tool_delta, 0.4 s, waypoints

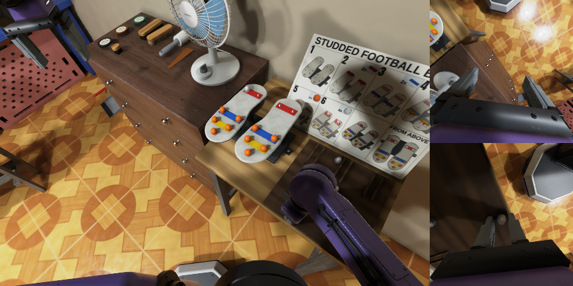R 143 651 173, 0 100 0, -80 0 -60, 31. L -383 264 442, 0 100 0, -100 0 -10, 94. Base. Camera 681, -10 83 55, 99 13 0

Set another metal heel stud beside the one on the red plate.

R500500508500500500500 L500500500 B500500500
